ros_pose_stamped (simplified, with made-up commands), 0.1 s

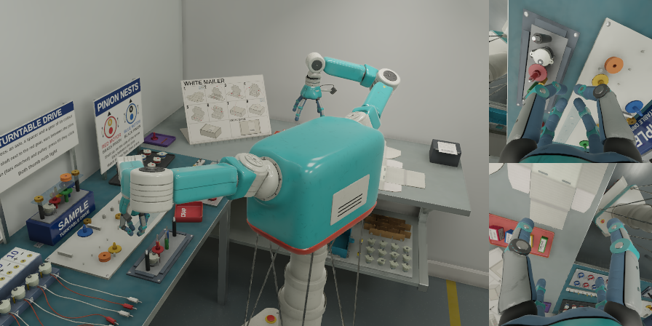R 341 -374 243, 1 1 -100, 0 100 1, 126, tips 0 -73 123, 72 0 123, 0 72 123, -72 0 123. L 306 477 90, 0 -1 -100, -4 100 -1, 19, tips 0 16 123, 16 0 123, 0 -16 123, -16 0 123. Base. Camera -705 1066 925, 62 -64 -46, -70 -71 5
right_pose: {position: {x: 0.3407, y: -0.3744, z: 0.2432}, orientation: {x: 0.000, y: 1.000, z: 0.007, w: 0.004}}
right_gripper: {position: 0.1261}
right_thumb: {thumb_x: 0.0000, thumb_y: -0.0726, thumb_z: 0.1232}
right_index: {index_x: 0.0724, index_y: 0.0000, index_z: 0.1233}
right_middle: {middle_x: 0.0000, middle_y: 0.0724, middle_z: 0.1233}
right_ring: {ring_x: -0.0724, ring_y: 0.0000, ring_z: 0.1233}
left_pose: {position: {x: 0.3058, y: 0.4766, z: 0.0905}, orientation: {x: 0.019, y: -1.000, z: 0.005, w: 0.001}}
left_gripper: {position: 0.0187}
left_thumb: {thumb_x: 0.0000, thumb_y: 0.0161, thumb_z: 0.1229}
left_index: {index_x: 0.0159, index_y: 0.0000, index_z: 0.1227}
left_middle: {middle_x: 0.0000, middle_y: -0.0160, middle_z: 0.1228}
left_ring: {ring_x: -0.0159, ring_y: 0.0000, ring_z: 0.1227}
base: {forward: 0.0000, left: 0.0000, turn_left: 0.000}

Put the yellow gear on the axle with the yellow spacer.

right_pose: {position: {x: 0.3403, y: -0.3745, z: 0.2433}, orientation: {x: 0.000, y: 1.000, z: 0.007, w: 0.004}}
left_pose: {position: {x: 0.3399, y: 0.4997, z: 0.0751}, orientation: {x: -0.011, y: -1.000, z: 0.001, w: -0.001}}
left_gripper: {position: 0.0191}
left_thumb: {thumb_x: 0.0000, thumb_y: 0.0153, thumb_z: 0.1232}
left_index: {index_x: 0.0161, index_y: 0.0000, index_z: 0.1227}
left_middle: {middle_x: 0.0000, middle_y: -0.0165, middle_z: 0.1226}
left_ring: {ring_x: -0.0152, ring_y: 0.0000, ring_z: 0.1228}
